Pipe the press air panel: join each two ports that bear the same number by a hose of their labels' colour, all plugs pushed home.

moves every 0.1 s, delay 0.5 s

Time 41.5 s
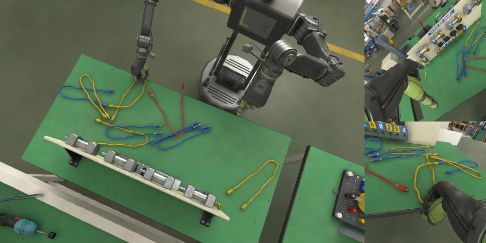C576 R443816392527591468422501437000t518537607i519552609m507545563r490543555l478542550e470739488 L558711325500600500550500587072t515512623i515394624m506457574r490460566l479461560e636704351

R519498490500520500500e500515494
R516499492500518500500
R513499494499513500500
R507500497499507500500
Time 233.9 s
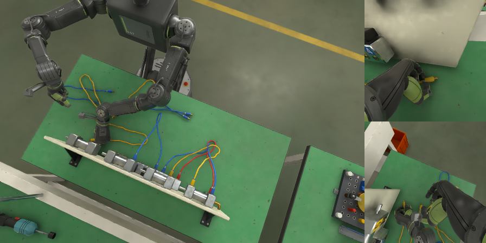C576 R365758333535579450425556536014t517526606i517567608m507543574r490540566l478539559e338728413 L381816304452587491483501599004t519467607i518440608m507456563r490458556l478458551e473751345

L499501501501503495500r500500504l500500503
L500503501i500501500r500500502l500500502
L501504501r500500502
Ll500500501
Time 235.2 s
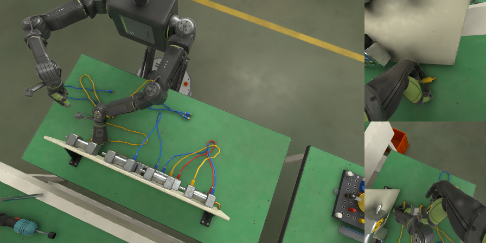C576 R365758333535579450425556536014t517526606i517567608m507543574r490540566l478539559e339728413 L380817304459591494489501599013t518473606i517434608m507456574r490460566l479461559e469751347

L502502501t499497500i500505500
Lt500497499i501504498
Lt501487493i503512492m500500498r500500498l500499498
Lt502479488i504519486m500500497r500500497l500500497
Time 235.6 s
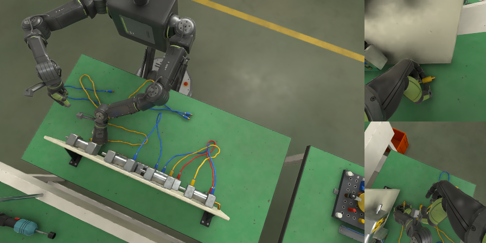C576 R365759333535579450425556536014t517526606i517567608m507543574r490540566l478539559e339729413 L380817304459591498498501600005t518469606i518441608m507456574r490460566l479461559e471750346

Lt502478486i505520485m500500497l501500497
R502499502 L502500501t502477487i505521486m500500497r500500497l501500498
R502499507e497496505 L503495501m500500497r500500497l501499498
R502499514e493492512 L505487502500499500500m500500497r500500497l500500498
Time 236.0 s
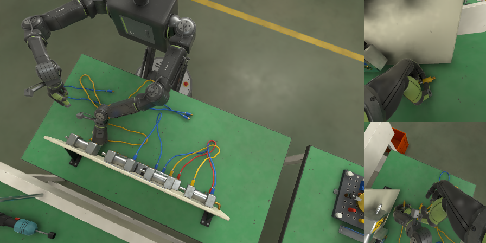C576 R365758333535579450425556536014t517526606i517567608m507543574r490540566l478539559e339729413 L380817304459591498498501600002t518467605i519443607m507456573r490460566l479461559e471750346

R507499522e491494515 L508473507504493498500t502479487i504520486m500500497r500500497l500500498
R511499528 L514464513508487496500t502483490i504517490m500500497r500500497l500500498
R510499523 L526468515511483496500t501487493i502513493m500500497l500499498
R507499515 L540478514512480496500t502486492i503514492m500500497r499499497l500499498
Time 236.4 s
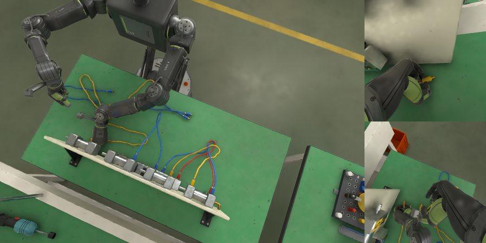C576 R365759334535579450425556536014t517526606i517567608m507543574r490540566l478539559e338728414 L380817304459591498498501600001t518465606i519444607m507456569r491460562l479461555e472750346

R505500506 L549489508511479497500t502484490i503516489
L552496502509479499500t503481488i503518487m500499498l500499499
R502499500 L553500495505479499500t503479487i505520486r500498499
L553500491501478499500t503477485i505521485
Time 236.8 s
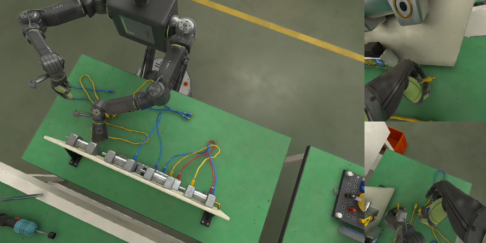C576 R368758344534579449425556536014t517526606i517567608m507543574r490540566l478539559e334726421 L386805308463593501481492598001t518466606i519443608m507456565r491461559l479460553e475742344

L551500488496479499500l500499500
L550499485492479498500r500498500
L548499485488480496500
L546499485485481494500t503480487i505520487
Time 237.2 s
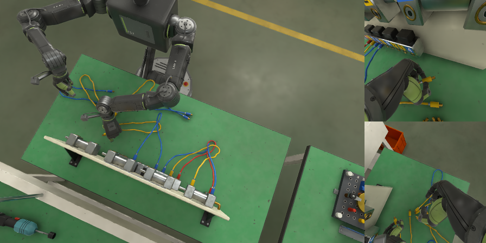C576 R369759345534579450425556536014t517526606i517567608m507543574r490540566l478539559e334726421 L407802309465594501452481586001t518466606i519444607m507455563r490459556l478459551e488738340

L543499486483481492500t503478485i505521485
L542499487482482490500
L540499488483484489500
L540499487485486489500
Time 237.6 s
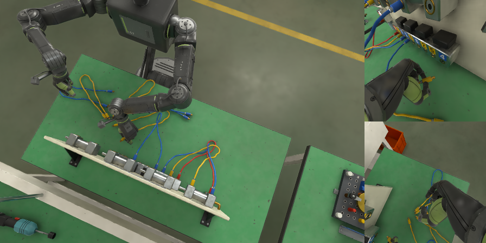C576 R369759345535579450425556536014t517526606i517567608m507543574r490540566l478539559e334726421 L429802302470593480427491568001t518465606i519444607m507455562r490457556l478458551e499738339

L538501483491492493500t503479487i505520486
L534504479496497497500t502481488i504518488r499500499
L522505481t501486491i503515491m500499499r499499498l500500499
L508505487t501490494i502511494
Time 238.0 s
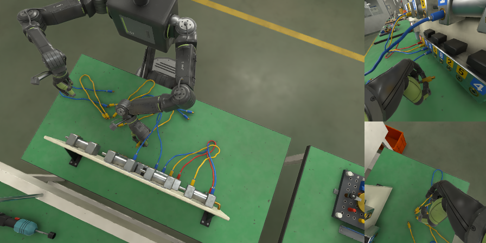C576 R369759345535579450425556536014t517526606i517567608m507543574r490540566l478539559e334726421 L448802295491587451413517546001t518465606i519443607m507455562r490457556l478458551e500739339

L500502493r500500499
L498500497t501490495
Lt501489494i503513493m500501501r500500501
hold
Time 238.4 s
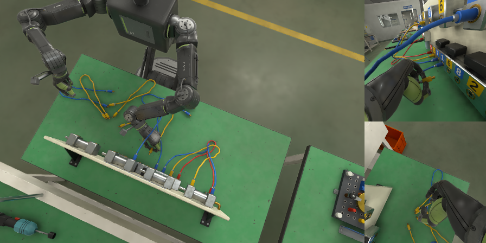C576 R370759345534579450425556536014t517526606i517567608m507543574r490540566l478539559e334726421 L462804286501582443411526537001t518465606i519443607m507455562r490457555l478458551e506740339

hold
hold
hold
R501499500 L499499501
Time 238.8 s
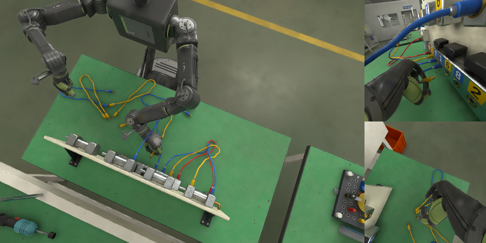C576 R369759345535579450425556536014t517526606i517567608m507543574r490540566l478539559e334726421 L462805284501582443411526537002t518466606i518443608m507455562r490456555l478458550e505740339

R502499499
hold
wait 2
L499499494500499500500
L497500487499498501500
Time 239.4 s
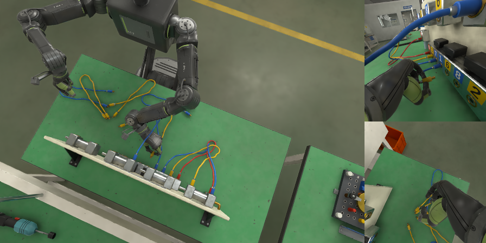C576 R370759345535579450425556536014t517526606i517567608m507543574r490540566l478539559e334726421 L461805284501582443411526537001t518466606i518443608m507455562r490456556l478458550e505740339

L495501485498498501500
L495500485498498501500
L495499488
L497498490
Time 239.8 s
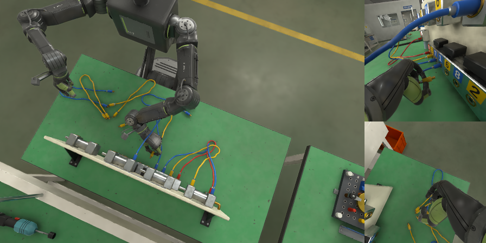C576 R370759345534579450425556536014t517526606i517567608m507543574r490540566l478539559e334726421 L461805284501582443411526537001t518466606i518443608m507455562r490456556l478458550e504741339

L497498492
L497498493
hold
Lt501487494i503514493l501500501
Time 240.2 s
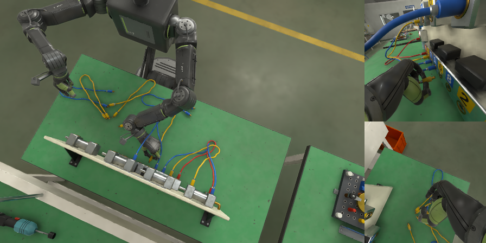C576 R370759345534579450425556536014t517526606i517567608m507543574r490540566l478539559e334726421 L459805277501581442409526534001t518466606i518443608m507455562r490456556l478458550e499742339

L499499499t502485492i503516491
Lt503482491i504518489
R500499501 Lt503480489i504520487
L498498499t504477486i505522484
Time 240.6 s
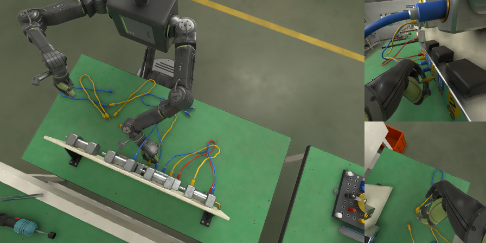C576 R370759345534579450425556536014t517526606i517567608m507543574r490540566l478539559e334726421 L458805274502581442409526534001t518466606i518443608m507455562r490456556l478458550e498743339

L497496499499499500500t504476485i505523483
L496494498
L495494496499499500500
L495495494499498501500
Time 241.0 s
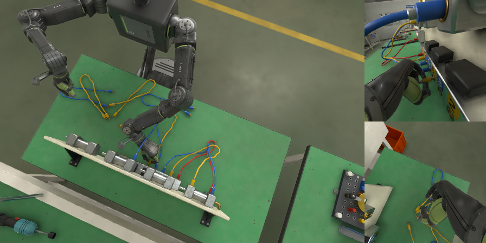C576 R370759345534579450425556536014t517526606i517567608m507543574r490540566l478539559e334726421 L458805274502581442409526534001t517465606i519443608m507455562r490456556l478458551e497743339

L495497493499497501500
L494496492499497501500
L492497491499497500500
L491497489498498500500
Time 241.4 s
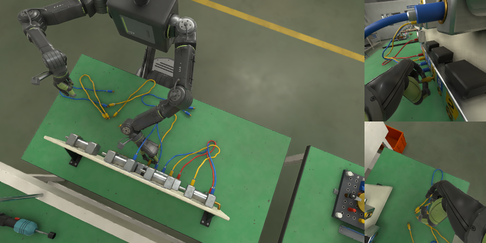C576 R370758345534579450425556536014t517526606i517567608m507543574r490540566l478539559e334726421 L458805273503581441409526532001t516465606i519443608m507455562r490456556l478458551e496743339

L492497489498499501500
L492497490499499501500
hold
hold
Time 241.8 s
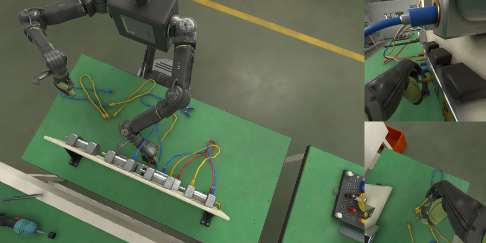C576 R370758345534579449425556536014t517526606i517567608m507543574r490540566l478539559e334726420 L457804272505581441407526527000t514464606i519443608m507455562r490456556l478458551e492744339

L497498497500505500500
L499498502501508500500
L500499505502507499500
L500499506502505499500
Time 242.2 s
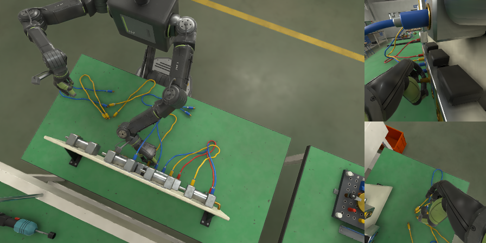C576 R370758346534579449425556536014t517526606i517567608m507543574r490540566l478539559e334726420 L456804271507580440406526524000t512464605i519443608m507455562r490456556l478458551e490745340

L500498505501503500500
L499498504
L499498504
hold
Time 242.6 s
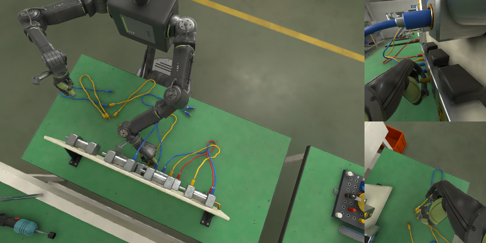C576 R370759345534579450425556536014t517526606i517567608m507543574r490540566l478539559e334726421 L457804271503580441408526530000t514464606i519443608m507455562r490456556l478458551e494743339

Lt504482489i504519488
L499498503t501493497i501507497
L500499501t500501500i500499500
Lt500503500i500497500
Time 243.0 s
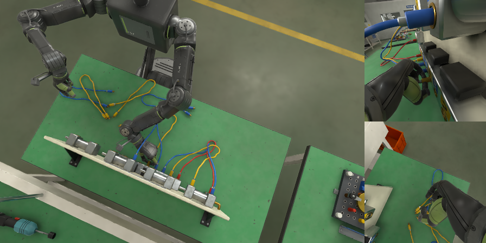C576 R370759345534579450425556536014t517526606i517567608m507543574r490540566l478539559e334726421 L457804272502581442409526533000t516465606i519443608m507455562r490456556l478458551e496743339

L500499502500500500500t500505499i500496499
L500495505t500510501i499490499m500501505r500502503l500502504
L501490511t501506500i499490498m500501506r501504504l500501503
L504486525i499495499m499500507r500501504l501502505
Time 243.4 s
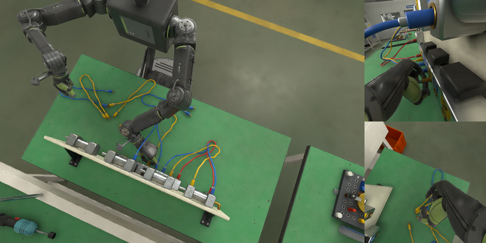C576 R370758345534579450425556536014t517526606i517567608m507543574r490540566l478539559e334726421 L457804272502581442409526533002t516465607i518442609m507455562r490456556l478458551e496742339

L503486538m499500506r500502504l500500503
L490491543m500500505r500502503l500500503e497491501
L473497541500500500500i500501501r500502503l500500502e474492502
L460500534501504501500t500499500m500500502r500500502e465493504
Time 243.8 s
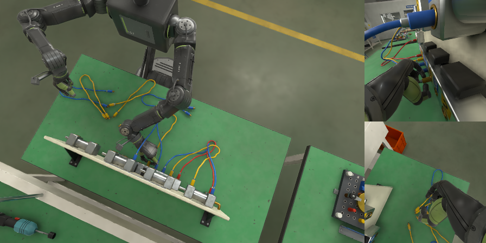C576 R370759345534579450425556536014t517526606i517567608m507543574r490540566l478539559e334726421 L456803273502581442409526533013t516473607i518434608m507456565r490458558l478459553e497741339

Re501501498 L454500529502510502500l500500501e471497505
L457500528504518504500r500499502l500500501
L461497529505524506500
L468501534507528506500
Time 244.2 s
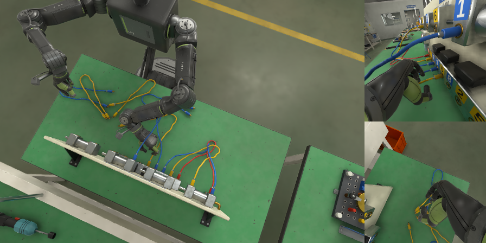C576 R370758345534579450425556536014t517526606i517567608m507543574r490540566l478539559e334726421 L454799288501581442409525533015t517474606i517432607m506456573r490461563l478460557e496737339

L472499537507529506500l501501501
L476502537507527505500
L481506535507525504500
L486515528507523503500
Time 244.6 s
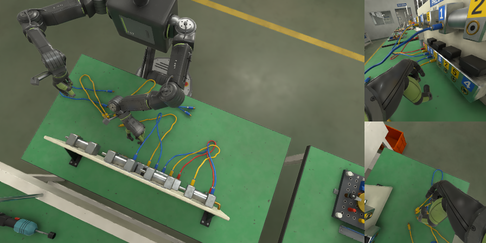C576 R369758345535579450425556536014t517526606i517567608m507543574r490540566l478539559e334726421 L434799301487583446417520551014t517474606i517432608m506456574r490460565l478460558e489734340

L491522521506520502500
L495522512504514501500
L499518505502508501500
L500510502501504501500
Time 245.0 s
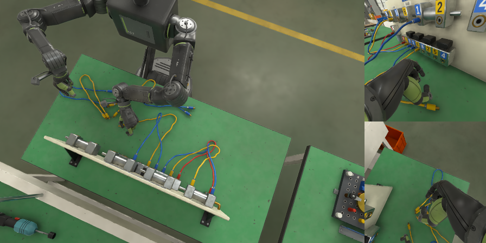C576 R370758345535579450425556536014t517526606i517567608m507543574r490540566l478539559e334726421 L421800318462586465443508582014t517473606i517432608m506456574r490460566l479461559e493732339

hold
hold
hold
hold
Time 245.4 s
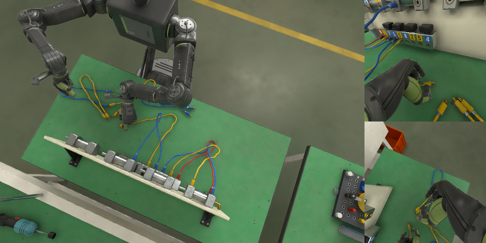C576 R370759345535579450425556536014t517526606i517567608m507543574r490540566l478539559e334726421 L417809326453587483466501594014t517473606i517432608m506456574r490460566l479461559e497736339

hold
L502499499
hold
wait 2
L502502499501505495500
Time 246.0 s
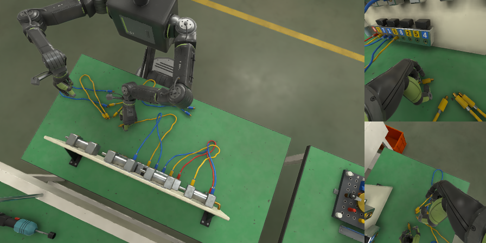C576 R370759345535579450425556536014t517526606i517567608m507543574r490540566l478539559e334726421 L417811326452586484468500595014t517473606i517432608m506456574r490460566l479461559e497737339

L503505497502510491500
L503508497502508494500
L502509500501503498500
L501507505
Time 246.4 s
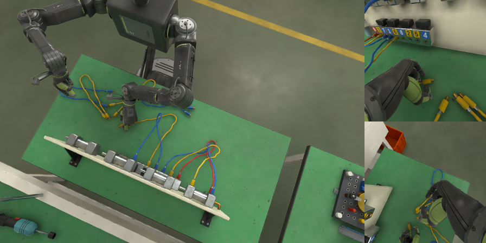C576 R370759345535579450425556536014t517526606i517567608m507543574r490540566l478539559e334726421 L417811326452586484468500595014t517473606i517432608m506456574r490460566l479461559e498737339

L499504509500500500500
L498504513
L497504515
L498502510
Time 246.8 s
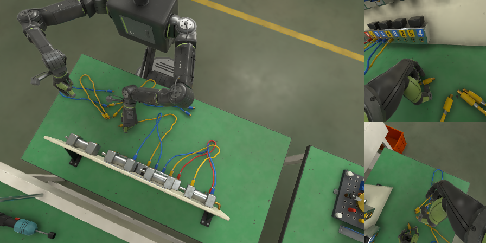C576 R370759345535579450425556536014t517526606i517567608m507543574r490540566l478539559e334726421 L418815325459591491478500598014t517473606i517432608m506456574r490460566l479461559e498736339

hold
hold
hold
L501501500500503500500t500496500i500505500
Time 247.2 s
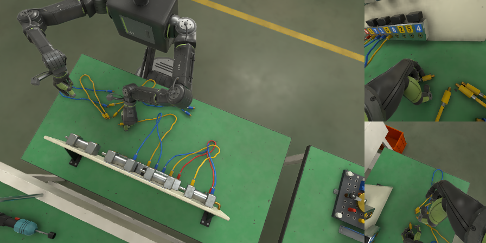C576 R370759345535579450425556536014t517526606i517567608m507543574r490540566l478539559e334726421 L417817330459591491478500598014t517473606i517432608m506456574r490460566l479461559e496738339

L502502499500505500500
L502502499500504500500i500505500
Lt500498500i500505500
L501502500i501505500
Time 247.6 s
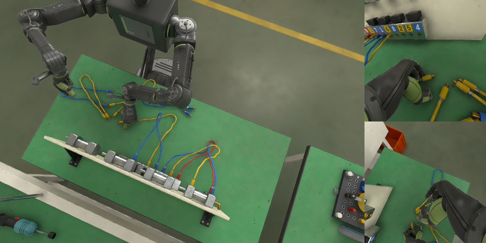C576 R370759345535579450425556536014t517526606i517567608m507543574r490540566l478539559e334726421 L416817330459591491478500598014t517473606i517432608m506456574r490460566l479461559e495738339

Lt500498500i501505500
Lt500497500i501505500
Lt500498501i500499501
Lt500492497i501508496m500500499r500500499l500500499
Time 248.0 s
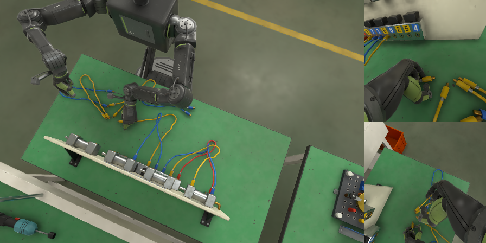C576 R370758345535579450425556536014t517526606i517567608m507543574r490540566l478539559e334726421 L417817330458591493483500599007t518469606i518438608m506456574r490460566l479461559e497738339

Lt502483491i503517490m500500497r500500497l500500497
L501500500t503476485i505523484
L501494500m500500497r500500497l501499497
L501485501500499500500m500500497r500500497
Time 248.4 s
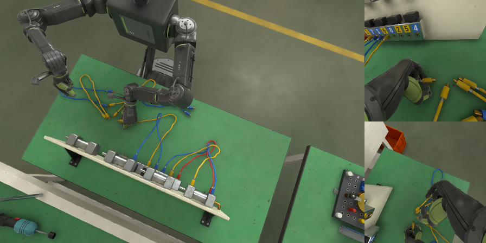C576 R370759345535579450425556536014t517526606i517567608m507543574r490540566l478539559e334727421 L417817330458591493483500599004t518468606i519441608m506456574r490460566l479461559e497738339

L500470501502496500500t502480488i504518489m500500497l501499498e501479501
L502458502505492501500t501485491i503514492m500500497r500500497l500500498
L508451503507489501500t500489494i502511494m500500497l500500498
L516452506508487501500m500500497r500499497l500500498
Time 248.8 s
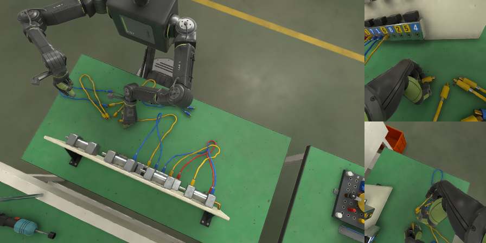C576 R370759345535579450425556536014t517526606i517567608m507543574r490540566l478539559e334727421 L417817330459591493483500599001t519466606i519444606m506456571r490460563l479460556e497738339

L523454507508487502500t501485492i503514492m500500497l500499498
L530456507508487502500t501483490i503516490m500500497
L536460502509487502500t502481488i504518488m500499498r499499499l500499499
L539464496508487503500t502479486i504519486l500499499
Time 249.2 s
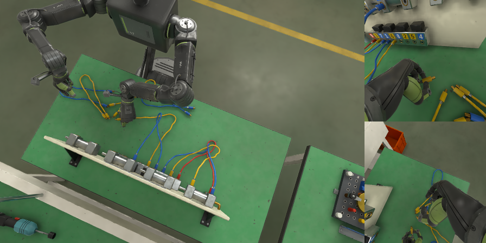C576 R369759345535579450425556536014t517526606i517567608m507543574r490540566l478539559e334726421 L418801331458591494473494596001t519466606i519443607m506456567r490460559l479460554e500727339

L541469487508487503500t503477484i505521484r500499499e544490512
L542473481508487503500r500499499e543494514
L540476476508487504500t502479486i504520486e540499514
L539478473507487504500t501483490i503516490m500499499r500499499l500500499
